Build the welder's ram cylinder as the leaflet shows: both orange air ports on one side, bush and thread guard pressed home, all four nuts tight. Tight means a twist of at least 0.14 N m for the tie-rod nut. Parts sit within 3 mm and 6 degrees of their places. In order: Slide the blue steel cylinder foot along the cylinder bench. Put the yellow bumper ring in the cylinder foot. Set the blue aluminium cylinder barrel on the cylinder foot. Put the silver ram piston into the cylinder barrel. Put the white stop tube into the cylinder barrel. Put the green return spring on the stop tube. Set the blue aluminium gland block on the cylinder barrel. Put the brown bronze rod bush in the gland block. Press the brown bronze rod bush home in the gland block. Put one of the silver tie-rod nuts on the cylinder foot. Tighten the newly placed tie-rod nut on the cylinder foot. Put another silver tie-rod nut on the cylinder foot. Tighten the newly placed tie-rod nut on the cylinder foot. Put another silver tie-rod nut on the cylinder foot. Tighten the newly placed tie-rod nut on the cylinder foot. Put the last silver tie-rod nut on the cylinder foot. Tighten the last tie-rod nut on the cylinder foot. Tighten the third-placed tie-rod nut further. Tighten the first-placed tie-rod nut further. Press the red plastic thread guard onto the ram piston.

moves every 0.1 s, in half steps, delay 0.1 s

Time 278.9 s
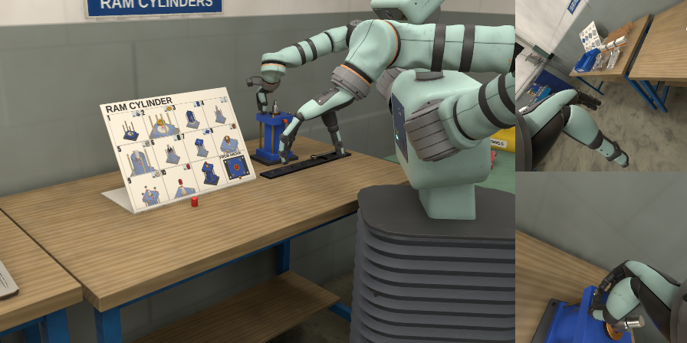C519 R504605697500600500492500600005t514526591i515551592m506537562e576538691 L524567463500600500596500527081t513510603i518411604m503410605e618527451

R502498498500590500500t502513493i503487492m500500497
R502496498500594500500t502513493
R500496498502594498500t502513494i502489494m500500497
R502496498502596498500t502510495i502492496m500500497
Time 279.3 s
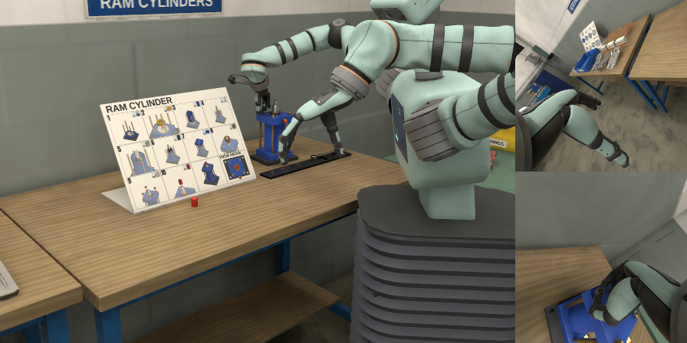C519 R504605697500600500558500581002t514527590i516547590m506537559e561538685 L523567463500600500596500527081t513510603i518411604m503410605e618527451

R502496498500594500500t502509496i501493497
R500496500500586500500t502507497i500494498m500500497
R500496502500574500500t502505498i499496498
R502496500500544500500t502504499i501497499m500500498
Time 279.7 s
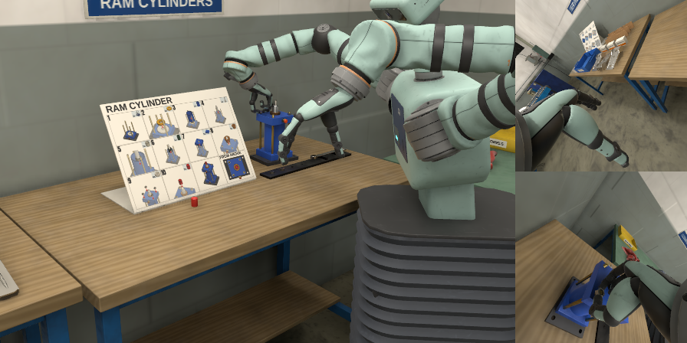C519 R504605696500600500596500529002t514527590i515548591m506537555e551542679 L523567463500600500596500527081t513510603i518411604m503410605e618527451

Rt502503499i501498499m500501498
Rt501502499i500498499m500501499
R502498502t501501499i500499499m500500501
hold
Rt500501500i500499500m500500501
